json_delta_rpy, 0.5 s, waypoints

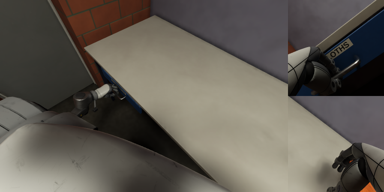R 373 -590 1003, 0 0 -100, 91 -41 0, 46, tips 14 20 134, 25 82 135, 6 82 135, -11 82 131. L 454 406 719, 49 -21 -85, -78 34 -53, 0, tips 18 -46 132, 25 -56 134, 6 -55 133, -11 -55 130. Base. Head 25 58. Camera 113 29 1431, 48 22 -85, 42 -91 0

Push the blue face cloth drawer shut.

{"right": {"position": {"x": 0.2, "y": -0.2, "z": -0.3}, "rotation": {"roll": 0.1, "pitch": 0.0, "yaw": 0.0}, "thumb": {"thumb_x": -0.1, "thumb_y": 0.6, "thumb_z": 0.0}, "index": {"index_x": 0.0, "index_y": 0.1, "index_z": 0.0}, "middle": {"middle_x": 0.0, "middle_y": 0.1, "middle_z": 0.0}, "ring": {"ring_x": 0.0, "ring_y": 0.1, "ring_z": 0.0}}, "left": {"position": {"x": 2.1, "y": -0.7, "z": 0.5}, "rotation": {"roll": 0.1, "pitch": 0.0, "yaw": 0.0}, "thumb": {"thumb_x": 0.0, "thumb_y": -10.0, "thumb_z": -3.8}, "index": {"index_x": -1.4, "index_y": 4.2, "index_z": -0.8}, "middle": {"middle_x": 0.1, "middle_y": -0.4, "middle_z": 0.6}, "ring": {"ring_x": 0.0, "ring_y": -1.8, "ring_z": -0.1}}, "base": {"forward": 0.0, "left": 0.1, "turn_left": 0.0}, "head": {"pan": -0.1, "tilt": 0.0}}
